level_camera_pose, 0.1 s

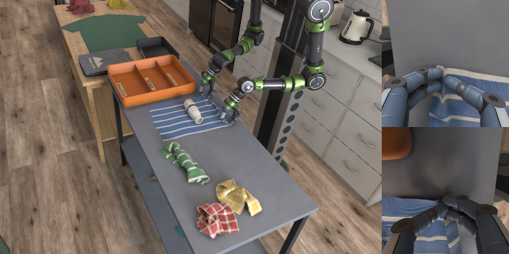R 149 1068 1523, 0 100 0, 90 0 43, 0, tips 0 -5 141, 12 6 143, -12 6 144. L 259 1070 1288, 0 100 0, -90 0 -43, 3, tips 0 7 138, 12 -13 142, -12 -13 142. Base. Camera 1083, 4 65 76, 100 -5 0
R537767631500600500590500543000t500500500i500500500m500500500 L565768572500600500410500457003t500500500i500500500m500500500 B500500500

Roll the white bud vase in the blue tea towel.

Rt500515491i500488494m500487495 L565768572500600500410500457030t500519508i500488505m500488505
